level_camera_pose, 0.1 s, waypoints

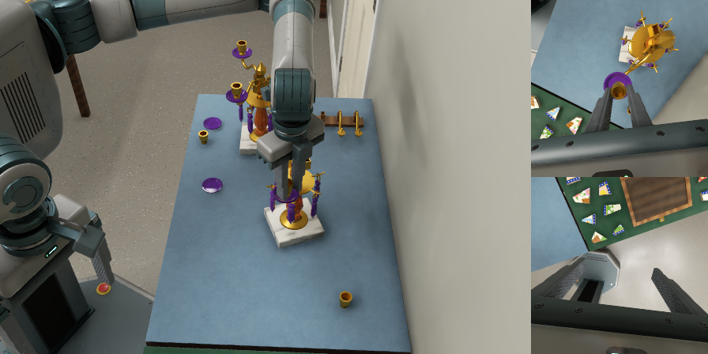R -259 642 382, 0 100 0, -50 0 -87, 128. L 51 811 773, 2 100 6, 79 -5 61, 27. Base. Camera 1821, 0 71 71, 100 0 0
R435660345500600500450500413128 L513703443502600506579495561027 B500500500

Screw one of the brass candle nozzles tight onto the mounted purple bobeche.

R435660346500600500450500413128 L513703444502600506580495560019
